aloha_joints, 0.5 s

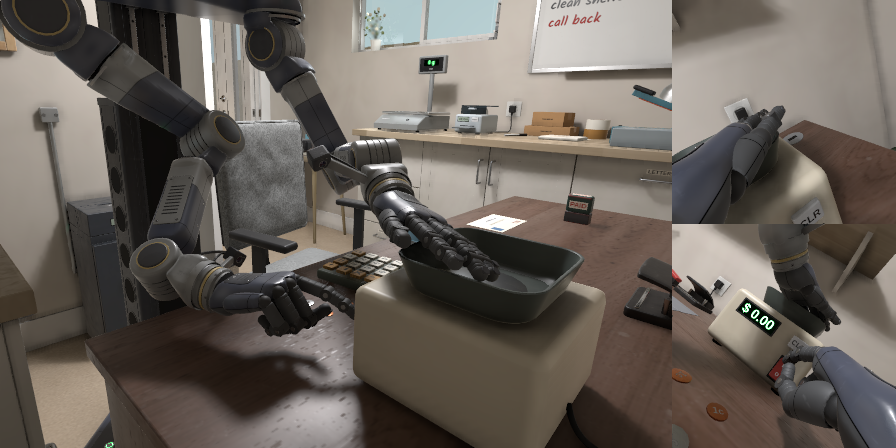R joints -73 49 131 86 55 -65 -123, 517 -71 747, 66 27 -70, 65 26 71, 0, tips 33 78 95, 29 110 121, 6 40 64, -10 38 59, -22 38 54. L joints 19 35 -57 77 25 -31 25, 617 -40 837, 29 -46 -84, -87 24 -43, 30, tips 56 -104 74, 27 -145 95, 5 -153 102, -18 -145 97, -40 -124 84. Torso joints 532. Camera 857 -387 1037, -67 69 -28, 71 70 2
[0.325, 0.617, -0.987, 1.341, 0.443, -0.545, 0.441, 0.32, 0.056, -0.104, 0.074, 0.027, -0.145, 0.095, 0.005, -0.153, 0.102, -0.018, -0.145, 0.097, -0.040, -0.124, 0.084, -1.281, 0.848, 2.295, 1.493, 0.960, -1.142, -2.148, 0.00, 0.033, 0.078, 0.095, 0.029, 0.110, 0.121, 0.006, 0.040, 0.064, -0.010, 0.038, 0.059, -0.022, 0.038, 0.054, 0.532]

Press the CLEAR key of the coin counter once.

[0.329, 0.584, -0.986, 1.318, 0.454, -0.489, 0.448, 0.31, 0.055, -0.104, 0.075, 0.027, -0.145, 0.095, 0.005, -0.153, 0.101, -0.017, -0.145, 0.098, -0.040, -0.124, 0.085, -1.264, 0.888, 2.215, 1.563, 0.882, -1.118, -2.052, 0.00, 0.033, 0.078, 0.095, 0.029, 0.110, 0.121, 0.006, 0.040, 0.065, -0.010, 0.038, 0.059, -0.022, 0.037, 0.055, 0.532]
